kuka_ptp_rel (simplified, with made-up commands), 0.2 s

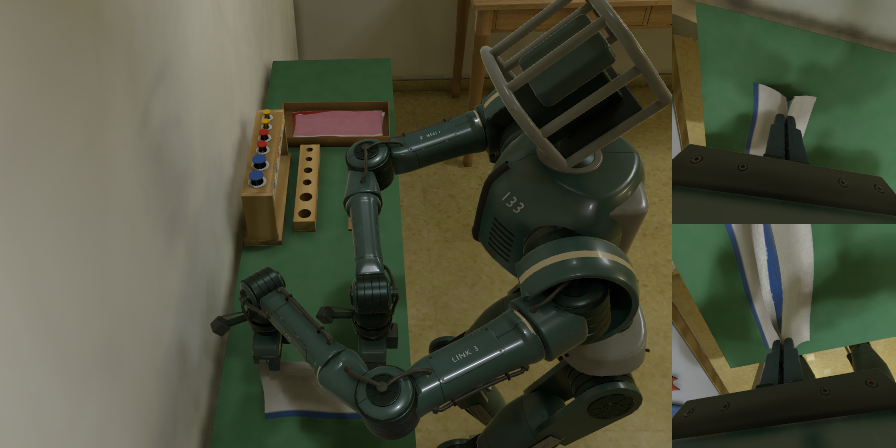R joints 80 -9 -95 84 -99 85 -86, 348 141 95, 0 0 -100, 0 -100 0, 3. L joints 75 27 -82 79 76 -89 50, 532 131 97, 1 1 -100, -2 -100 -1, 2. Torso joints 349. Base. Camera 352 895 1195, 5 -72 -69, -100 -2 -4

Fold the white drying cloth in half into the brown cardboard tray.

R: PTP_REL {A1 1.89, A2 0.27, A3 1.86, A4 1.44, A5 1.63, A6 1.86, A7 0.79}
R: GRIP(0.6)
L: PTP_REL {A1 2.94, A2 0.90, A3 -0.76, A4 1.97, A5 2.57, A6 -1.33, A7 1.19}
L: GRIP(2.4)
